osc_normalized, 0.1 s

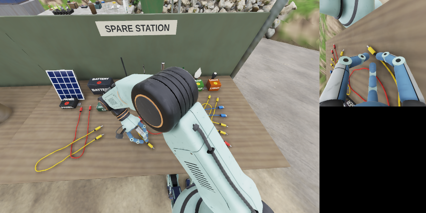R 245 276 39, -48 -54 -69, 46 52 -72, 20, tips 0 -18 147, 15 9 147, -16 9 146. Base. Head -3 54. Camera 57 206 581, 58 -3 -81, -5 -100 0

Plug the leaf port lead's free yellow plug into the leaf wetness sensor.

[-0.024, -0.028, -0.034, 0.000, 0.000, 0.000, 0.72, 0.000, 0.000, 0.000, 0.000, 0.000, 0.000, 0.000, 0.000, 0.000, 0.000, 0.000, 0.000, 0.000, 0.000]
